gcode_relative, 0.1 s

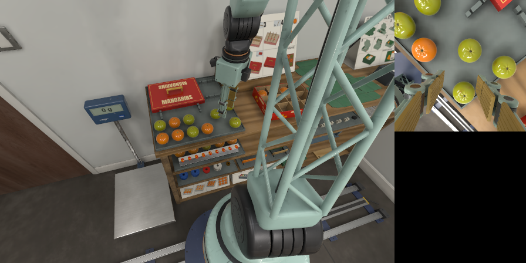R 440 -220 116, 0 -3 -100, 43 -90 3, 62. Camera 44 171 640, 53 -32 -79, -52 -86 0

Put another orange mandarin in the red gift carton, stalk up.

G91 G1 X-0.2 Y21.3 Z-1.7 A-0.2 B0.2 C1.1 S62.2
